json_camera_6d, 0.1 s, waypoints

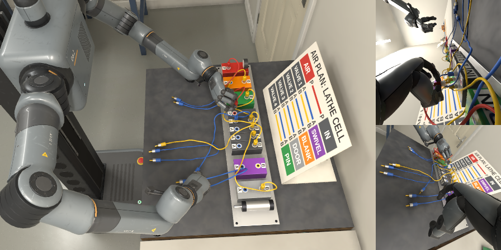R 19 218 1068, 5 54 84, 54 -72 44, 39, tips 17 9 116, 27 84 117, 6 44 75, -13 40 67. L 182 -77 1262, 87 47 16, 20 -62 76, 1, tips 17 -34 108, 25 -57 109, 6 -46 63, -14 -43 56. Base. Camera 1137, -5 -54 -84
{"right": {"position": [0.019, 0.218, 1.068], "rotation": [-0.842, -0.429, 0.327, 0.538, -0.722, 0.436], "gripper": 0.039, "thumb": [0.017, 0.009, 0.116], "index": [0.027, 0.084, 0.117], "middle": [0.006, 0.044, 0.075], "ring": [-0.013, 0.040, 0.067]}, "left": {"position": [0.182, -0.077, 1.262], "rotation": [-0.455, 0.628, 0.632, 0.200, -0.619, 0.759], "gripper": 0.001, "thumb": [0.017, -0.034, 0.108], "index": [0.025, -0.057, 0.109], "middle": [0.006, -0.046, 0.063], "ring": [-0.014, -0.043, 0.056]}, "base": [0.000, 0.000, 0.000]}

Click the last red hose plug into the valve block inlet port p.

{"right": {"position": [0.019, 0.218, 1.067], "rotation": [-0.842, -0.429, 0.327, 0.538, -0.722, 0.436], "gripper": 0.039, "thumb": [0.017, 0.008, 0.116], "index": [0.027, 0.084, 0.117], "middle": [0.006, 0.044, 0.075], "ring": [-0.013, 0.040, 0.067]}, "left": {"position": [0.185, -0.067, 1.277], "rotation": [-0.421, 0.628, 0.654, 0.213, -0.633, 0.745], "gripper": 0.000, "thumb": [0.020, -0.045, 0.102], "index": [0.024, -0.047, 0.103], "middle": [0.006, -0.046, 0.062], "ring": [-0.014, -0.043, 0.056]}, "base": [0.000, 0.000, 0.001]}
